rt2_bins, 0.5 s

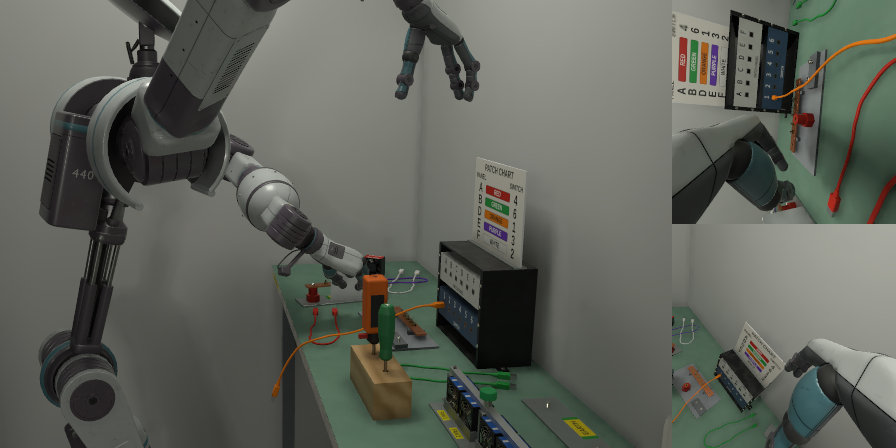R 500 -334 1457, 0 0 -100, 100 0 0, 119, tips 21 -14 152, 30 130 154, 6 130 155. L 576 69 970, 51 51 -69, -72 70 -1, 8, tips 21 -38 154, 24 -78 154, 9 -54 92. Base. Camera -346 -1419 1470, 50 85 -19, 86 -50 2

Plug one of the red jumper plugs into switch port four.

0 128 128 128 128 128 128 0 128 128 128 128 128 128 128 128 128 113 154 106 129 129 173 238 128 128 128 128 128 128 128 128 128 128 128 128
